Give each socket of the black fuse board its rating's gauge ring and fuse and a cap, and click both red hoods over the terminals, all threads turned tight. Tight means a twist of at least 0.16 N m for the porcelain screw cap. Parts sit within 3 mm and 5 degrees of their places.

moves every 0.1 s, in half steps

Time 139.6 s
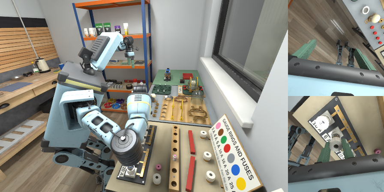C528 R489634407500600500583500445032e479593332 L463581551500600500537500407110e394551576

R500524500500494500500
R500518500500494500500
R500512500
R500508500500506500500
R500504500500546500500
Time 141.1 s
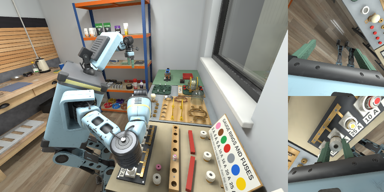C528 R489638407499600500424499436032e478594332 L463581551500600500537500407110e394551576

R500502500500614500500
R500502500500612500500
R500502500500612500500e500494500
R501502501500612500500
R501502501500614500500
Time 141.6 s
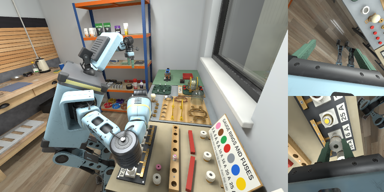C528 R489638407499600500410499544032e478594331 L463581551500600500537500407110e395552576

R500502500500614500500
R500502500500612500500
R501502501500612500500e500494500
R501502501500614500500
R503502500500614500500
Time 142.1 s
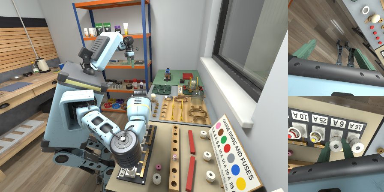C528 R489639407500600500493500600032e478594331 L463581551501600500537500407110e394551576

R501502499500614500500
R501502499500612500500
R500502500500612500500e501498501
R500502500500614500500
R501502499500606500500
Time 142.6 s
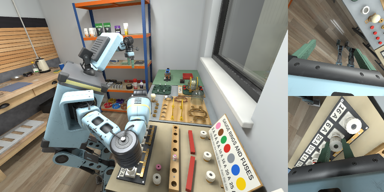C528 R489639407500600500583500556032e478594332 L463581551500600500537500407110e395552576

R501502499500566500500
R501502499500526500500
hold
hold
R500502500500452500510e499492499
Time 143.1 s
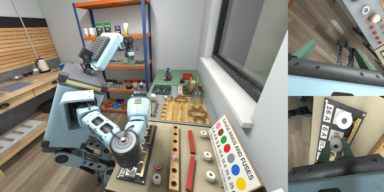C528 R489639407500600500596501529032e478594332 L463581551500600500537500407110e395552576

R500502500500406500500
R501500499500388500500
R500500500500388500500
R500500500500388500500
R500500500500386500500
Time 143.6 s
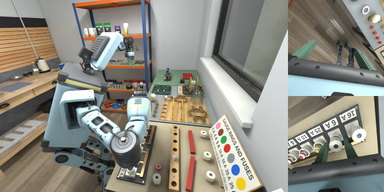C528 R489639407500600500541500591042e478594331 L463581551500600500537500407110e395551576

R500500500500386500500
R500500500500386500500e500496500
R500500500500388500500
R500498500500388500500
R500500500500388500500
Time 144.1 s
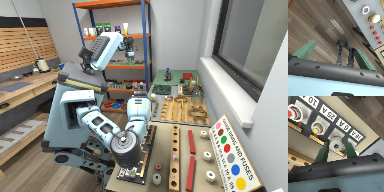C528 R489639407500600500441500581042e478594332 L463581551500600500537500407110e394552576

R500500500500386500500
R500500500500388500500e500496500
R500500500500388500500
R500500500500388500500
R500500500500386500500
